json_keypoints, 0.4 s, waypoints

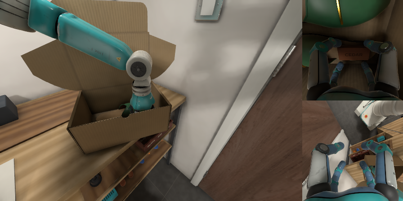R 352 -156 1124, 0 0 -100, 1 100 0, 52, tips 0 -33 123, 33 0 123, 0 33 123, -33 0 123. L 429 188 835, 0 -1 -100, 100 -3 0, 66, tips 0 40 123, 39 0 123, 0 -40 123, -39 0 123. Base. Head 24 36. Camera 156 36 1152, 74 33 -59, 41 -91 0
{"right": {"points": [351.7, -156.1, 1244.1, 351.6, -191.7, 1124.0, 352.6, -119.7, 1124.2], "thumb": [0.0, -32.7, 123.1], "index": [32.7, 0.0, 122.8], "middle": [0.0, 32.7, 122.8], "ring": [-32.7, 0.0, 122.8]}, "left": {"points": [428.6, 189.5, 955.4, 471.7, 187.1, 835.4, 385.9, 189.6, 835.3], "thumb": [0.0, 39.6, 123.1], "index": [39.3, 0.0, 123.1], "middle": [0.0, -39.6, 123.1], "ring": [-39.3, 0.0, 123.0]}, "base": [0.0, 0.0, 0.000], "head": [0.418, 0.628]}

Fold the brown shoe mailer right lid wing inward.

{"right": {"points": [452.5, -161.6, 1227.0, 455.3, -188.9, 1104.7, 485.8, -124.0, 1112.2], "thumb": [0.0, -32.8, 123.1], "index": [33.0, 0.0, 122.9], "middle": [0.0, 33.0, 122.9], "ring": [-33.0, 0.0, 122.9]}, "left": {"points": [437.7, 200.5, 1081.7, 483.7, 197.3, 962.9, 398.0, 204.7, 960.6], "thumb": [0.0, 39.2, 123.1], "index": [39.6, 0.0, 123.2], "middle": [0.0, -40.0, 123.1]}, "base": [0.1, 0.0, 0.000]}
